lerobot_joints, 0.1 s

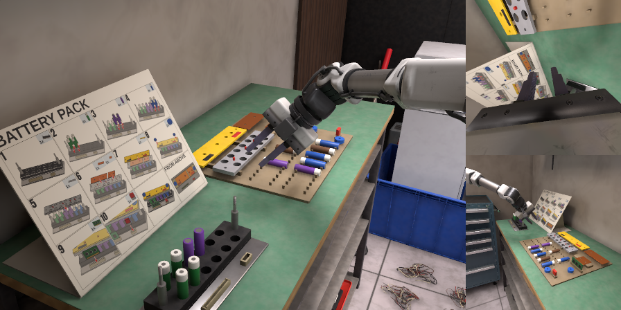R joints -71 108 99 126 125 61 23, 770 92 119, 66 14 -74, -75 13 -64, 31. Torso joints 619. Base. Camera 503 918 557, 33 -83 -45, -93 -37 0
{"j1.pos": -70.7, "j2.pos": 107.8, "j3.pos": 98.6, "j4.pos": 126.3, "j5.pos": 124.5, "j6.pos": 60.8, "j7.pos": 23.4, "grip.pos": 28, "t1.pos": 619.3, "forward.pos": 0.0, "left.pos": 0.0, "turn_left.pos": 0.0}

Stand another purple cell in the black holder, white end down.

{"j1.pos": -66.1, "j2.pos": 108.6, "j3.pos": 99.6, "j4.pos": 126.9, "j5.pos": 123.0, "j6.pos": 60.1, "j7.pos": 44.3, "grip.pos": 28, "t1.pos": 619.4, "forward.pos": 0.0, "left.pos": 0.0, "turn_left.pos": 0.0}
